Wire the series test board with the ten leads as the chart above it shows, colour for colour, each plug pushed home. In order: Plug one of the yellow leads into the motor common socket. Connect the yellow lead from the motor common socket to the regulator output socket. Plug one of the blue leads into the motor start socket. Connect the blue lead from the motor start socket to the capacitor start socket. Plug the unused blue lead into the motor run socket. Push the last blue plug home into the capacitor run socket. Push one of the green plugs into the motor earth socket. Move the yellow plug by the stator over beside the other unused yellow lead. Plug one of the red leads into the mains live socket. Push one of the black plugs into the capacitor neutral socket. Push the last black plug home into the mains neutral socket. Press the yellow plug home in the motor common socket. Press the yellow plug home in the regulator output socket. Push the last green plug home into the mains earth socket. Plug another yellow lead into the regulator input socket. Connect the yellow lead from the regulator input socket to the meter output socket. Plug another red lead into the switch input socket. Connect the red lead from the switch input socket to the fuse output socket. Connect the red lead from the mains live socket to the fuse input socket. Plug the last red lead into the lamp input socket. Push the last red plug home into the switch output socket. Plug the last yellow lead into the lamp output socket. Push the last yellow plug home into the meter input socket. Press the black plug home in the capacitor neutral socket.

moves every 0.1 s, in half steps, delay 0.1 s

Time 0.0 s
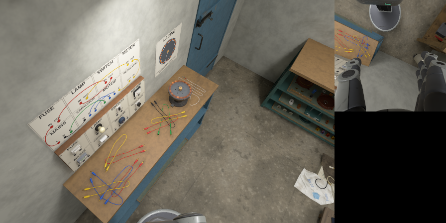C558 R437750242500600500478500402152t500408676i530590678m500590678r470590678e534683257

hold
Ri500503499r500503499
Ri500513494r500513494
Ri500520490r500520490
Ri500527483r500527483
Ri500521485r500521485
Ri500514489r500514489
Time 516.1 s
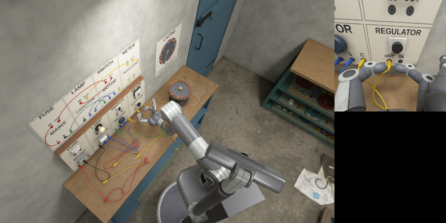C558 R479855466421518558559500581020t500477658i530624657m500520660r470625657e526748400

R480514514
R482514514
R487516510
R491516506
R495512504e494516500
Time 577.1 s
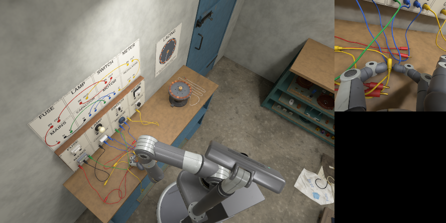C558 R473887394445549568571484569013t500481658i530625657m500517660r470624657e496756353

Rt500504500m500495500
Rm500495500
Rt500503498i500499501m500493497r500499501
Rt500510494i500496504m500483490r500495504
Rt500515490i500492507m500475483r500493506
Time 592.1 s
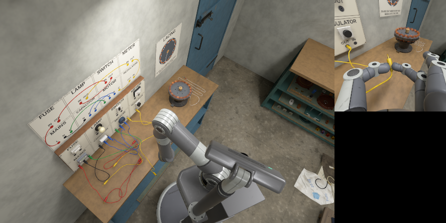C558 R525848437499533594600499501003t500487656i530595677m500513664r470595677e518726374

R515470526504508500500
R515470526504508500500t500514492
R515470526504506499500
R513470527504506499500
R513470527504506500500
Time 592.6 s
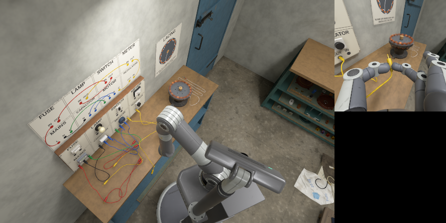C558 R529840444505529595600499495003t500487657i530595677m500513664r470595677e523721375

R515470526504506500500m500471476
R515470526504508500500e522482506
R514472525504508500500
R511478522504506500500t500514493m500470475
R508484516
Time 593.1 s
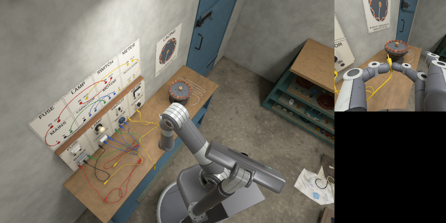C558 R532831452512526596599500488003t500487657i530595677m500513664r470595677e528715375

R506488510502502499500
hold
hold
hold
Rt500518487m500474479
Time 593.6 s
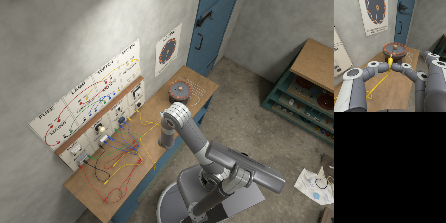C558 R534829454514524596599500486004t500484661i530595677m500511661r470595677e530714376

Rt500520485m500479487
Rt500518488m500482490
hold
Rt500517488m500481489
Rt500517488
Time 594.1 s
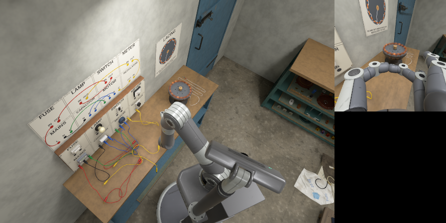C558 R534829454514524596599500486000t500487659i530595677m500504656r470595677e530714376

Rm500480488
Ri500499500m500481488r500499500
Rt500513490i500494502m500487492r500494502
Rt500509493i500491503m500492496r500491503
Rt500505495i500491503m500498499r500491503
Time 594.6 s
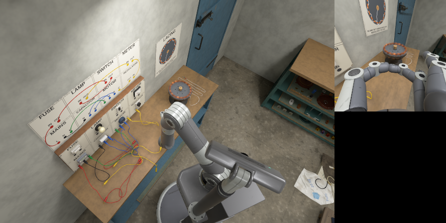C558 R534829454514524596599500486000t500487660i530593677m500504656r470592677e530714376

Rt500501497m500503502
Ri500508497r500508497
Ri500516493r500516493
Rt500501498i500519492r500519492
Rt500501499i500514493r500514493
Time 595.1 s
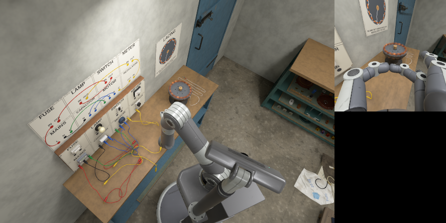C558 R534829454514524596599500486000t500486658i530593677m500507658r470593677e530714376

Ri500509495r500509495
Ri500506497r500506497
Ri500504498r500504498
Rt500502499i500502499
Ri500501499
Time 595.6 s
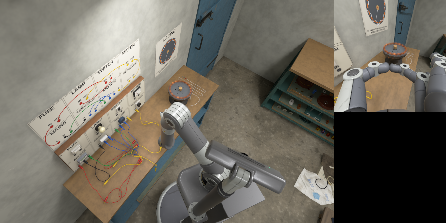C558 R534829454514524596599500486000t500486658i530610669m500507658r470610669e530714376

Rm500499500r500501499
hold
hold
hold
hold
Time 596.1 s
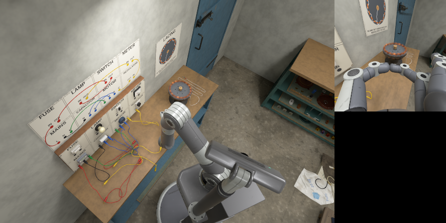C558 R534829454514524596599500486000t500487658i530611668m500507658r470610668e530714376

hold
hold
Rt500502499
hold
hold
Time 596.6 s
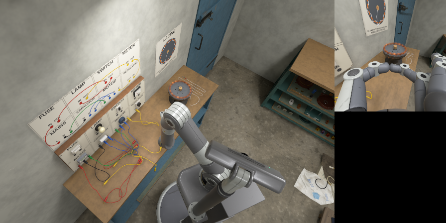C558 R534829454514524596599500486000t500487658i530611668m500507658r470610668e530714376

hold
Rm500498500
hold
Rm500499500
R500500500496496500500t500499500i500505497m500503501r500505497
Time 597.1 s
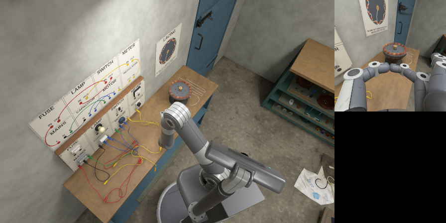C558 R534829454514524596599500486000t500487658i530611668m500507658r470610668e530714376

R498502501493490498500t500494500i500511492m500509501r500511492
R499506503488484498500t500491501i500512490m500512502r500512490
R497508503484480498500t500493500i500507494m500509501r500509492
R494508502480476497500i500505496
R494508502478472498500i500505496
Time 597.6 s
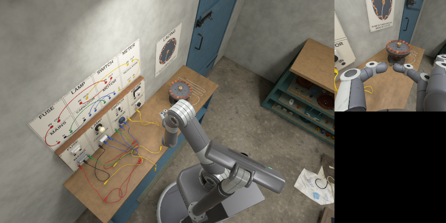C558 R533830454504532595600497497015t500480658i530621661m500518660r470622659e536710377

R495508504478470498500i500503497
R495510504477470496500t500501500m500499500
R493510503477472496500t500501500i500502498
R493508503477472496500
R495508504477470496500
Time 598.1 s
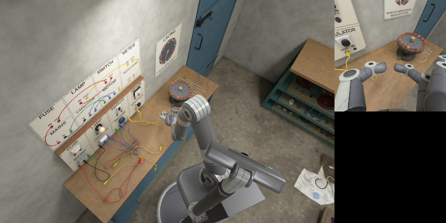C558 R530833455481550584597496524016t500479657i530622659m500519660r470625657e551702378

R495510504477470496500
R494510500480470497500
R493510498483470496500
R491514495487468494500
R489514489490466495500
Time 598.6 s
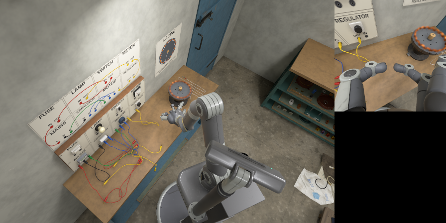C558 R528837455463566566587498550015t500480657i530623658m500518660r470625657e564697380

R489516487491466495500
R488516485494464496500
R488516485494464496500
R488516485494466496500
R488518485494466496500
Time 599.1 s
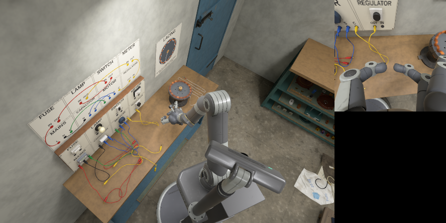C558 R524841451448572547566498575015t500480657i530623658m500518660r470625657e573699386

R488518485494466496500e520514524
R489514487494468496500
R489512489494474496500
R494510491497482497500
R496506495499488498500
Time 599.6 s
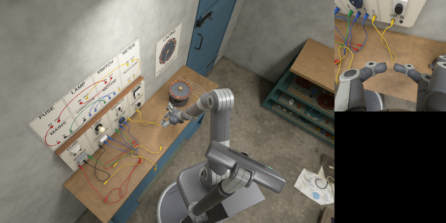C558 R521845447441576527541500591015t500480657i530623658m500518660r470625657e578702392

hold
hold
hold
R500500496498504501500
R500502489497510499500
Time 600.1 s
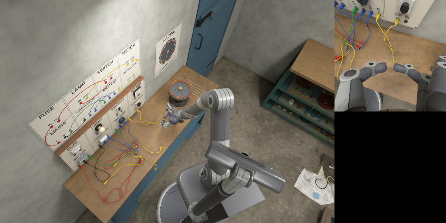C558 R520846446440577523536500593015t500480657i530623658m500518660r470625657e579703393

R500504483498518494500
R498504477497524493500
R498506473497530493500
R499508470495532493500
R501508470494534491500
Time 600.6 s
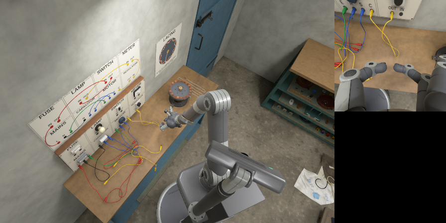C558 R520848440450580533555501583015t500480657i530623658m500518660r470625657e573700388

R501508470496534491500
R499508470496534491500
R499506470496534491500
R499506470499534492500
R499508470502534493500e433502449
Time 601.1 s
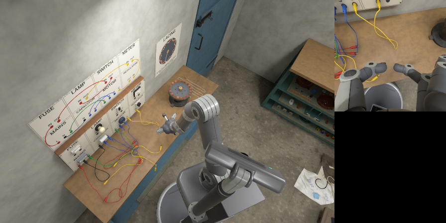C558 R521850432469585542579499561015t500480657i530623658m500518660r470625657e558697376

R498508468505534496500e438506451
R500508468507534497500e436510452
R501508470510534498500e432514447
R499510470510534498500e429520440
R499510470510534498500e429524433
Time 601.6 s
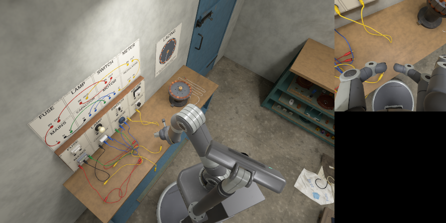C558 R522852424486583554595495532015t500480657i530623658m500518660r470625657e542699363

R498508468512534497500e431526428
R499510464514532497500
R498512458516530496500
R498518445519526493500
R497524432522522491500
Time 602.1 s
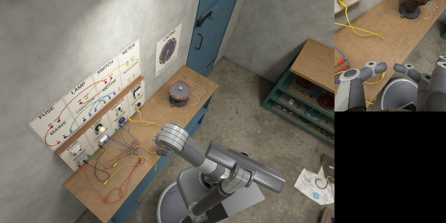C558 R522855413505576564600492501015t500480657i530623658m500518660r470625657e524706344

R493536432524516491500
R490548442524510491500
R486562458522508491500
R480572471519506493500
R479574480515506494500
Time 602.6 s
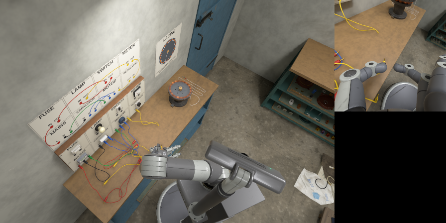C558 R520868398519560578598486487015t500480657i530623658m500518660r470625657e506728320

R483566485511504496500
R487546490507502497500
R491526495504502500500
R495512498503500501500
R497506499
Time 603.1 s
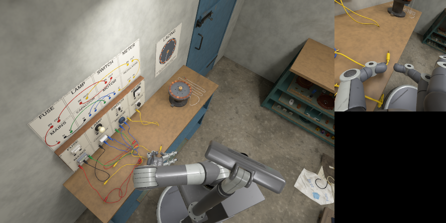C558 R516881395524552582597484482015t500480657i530623658m500518660r470625657e497748314

hold
hold
hold
R503502507
R505506517
R508512531
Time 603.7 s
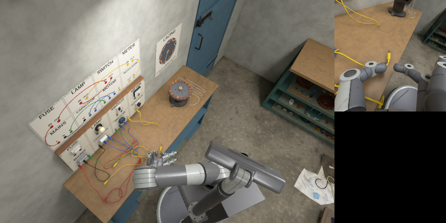C558 R516882396523552582597484482015t500480657i530623658m500518660r470625657e497750314

R510516541
R508520538
R505522530
R503520518
R503518507
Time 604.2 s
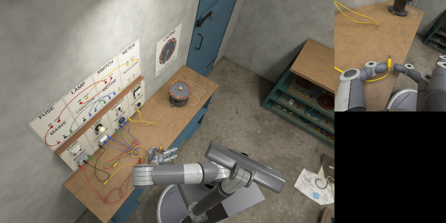C558 R518887406524552582597484482015t500480657i530623658m500518660r470625657e494756318

R501512502
R500508500
hold
R500504500499502498500t500499501
hold
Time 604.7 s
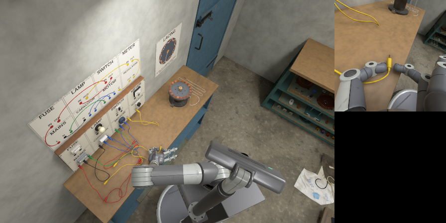C558 R518889406523552582597485482015t500480657i530623658m500518660r470625657e494759318

R500504500499500498500
hold
Rt500503501i500501498m500496500
Rt500505500m500495500
Rt500505500m500495500
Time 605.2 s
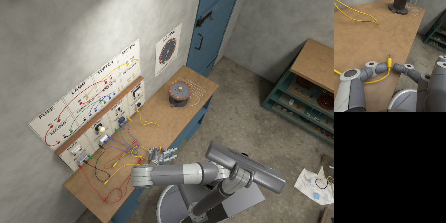C558 R518889406524553582597485482012t500481658i530622660m500516660r470625657e494759319

Rt500505500m500495500
Rm500495500
Rt500499500m500499500
Rt500506496i500503497m500489494r500496503
Rt500512493i500499500m500481488r500494505
Rt500516490i500496503m500475483r500492506
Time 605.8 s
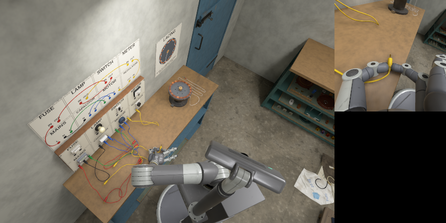C558 R518889406524552582597485482005t500484658i530618663m500512661r470622658e494759319

R502496499i500495504r500492506
R502490499t500516490i500497503r500492506
R503484501i500497502m500476484r500492505
R501482502t500512493i500496502m500481489r500492505
R500490500t500509495i500494504m500486492r500492505
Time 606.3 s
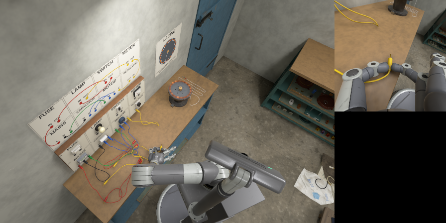C558 R518887406524552582597484482005t500484659i530609669m500512661r470610667e494757319

Ri500494503r500493504
Ri500495503r500493504
Ri500498501r500493504
R501498502i500497501
R500490504501496502500i500498501r500495503
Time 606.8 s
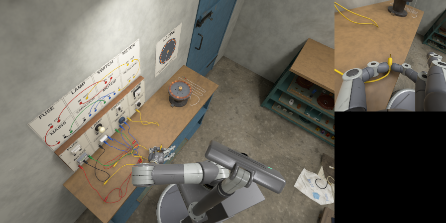C558 R518886406524552582597484482005t500484659i530602673m500512661r470600674e494756319

R497482510502492506500i500497501r500496502
R495468515504486509500i500497501
R494454524507480512500
R492446529508478514500i500496501m500485491e511486463
R488442530510476513500i500497501e509484479
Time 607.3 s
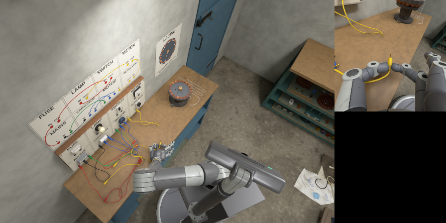C558 R517877411509550586599492494005t500484659i530597675m500512661r470595676e496754312

R482440531513474512500t500511493m500483489
R474438527514474509500t500513492m500480488
R465436525518476508500t500514491m500478486
R459434527522476506500m500479487r500499501
R456432526523476504500m500478486
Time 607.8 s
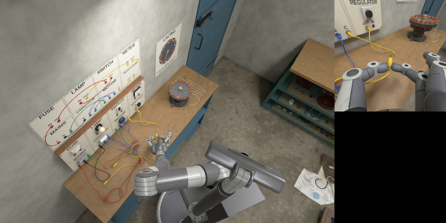C558 R509860419484539591599501517005t500484659i530595676m500512661r470595676e498749308

R458432523523478504500t500516490m500476484
R464434518522484506500t500517489m500474482
R472434515522490506500
R478432511524494506500
R483432507524498506500
